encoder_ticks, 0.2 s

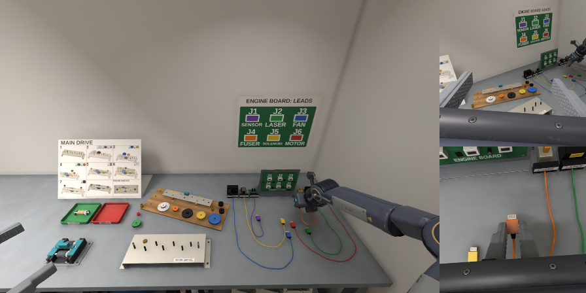R joints 40 40 37 84 122 -36 19, 623 -371 67, 52 -1 -85, -2 -100 0, 16. L joints 37 -34 -28 123 61 88 60, 257 325 372, 85 -52 -7, -52 -84 -17, 110. Torso joints 461. Base. Camera 62 -3 682, 87 -2 -49, -3 -100 0
2508,2508,2471,3009,3431,1641,2263,16,2464,1667,1726,3450,2740,3048,2735,110,461,0,0,2048

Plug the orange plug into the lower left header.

2413,2513,2437,3015,3392,1627,2366,0,2464,1667,1726,3450,2740,3049,2735,110,461,0,0,2048
